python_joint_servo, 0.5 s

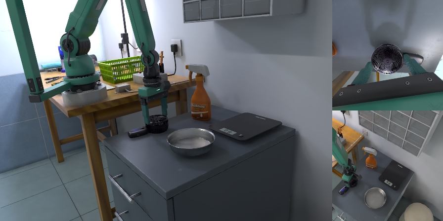R joints 7 34 137 10 -158, 297 -38 56, 0 0 -100, -49 -87 0, 88. Camera 535 -924 383, -21 93 -32, 98 19 -8
arm.servo_j([0.128, 0.590, 2.383, 0.168, -2.754])
arm.gripper.move(0.088)

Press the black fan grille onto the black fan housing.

arm.servo_j([0.129, 0.621, 2.374, 0.146, -2.754])
arm.gripper.move(0.103)
